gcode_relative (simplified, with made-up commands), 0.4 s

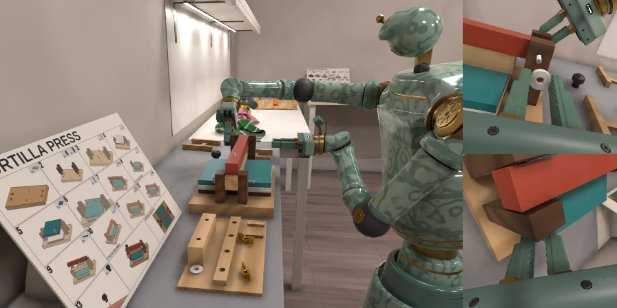R 659 -96 121, 0 64 -76, 0 76 64, 14. L 497 -97 117, 100 -2 -1, -2 -100 3, 23. Base. Camera 507 970 397, 12 -95 -29, -99 -13 -1

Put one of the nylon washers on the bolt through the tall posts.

T1 G91 G1 X0.0 Y0.0 Z0.0 A0.0 B0.0 C0.0 S0.0
T2 G91 G1 X12.5 Y0.9 Z1.2 A0.0 B-1.0 C0.5 S0.1
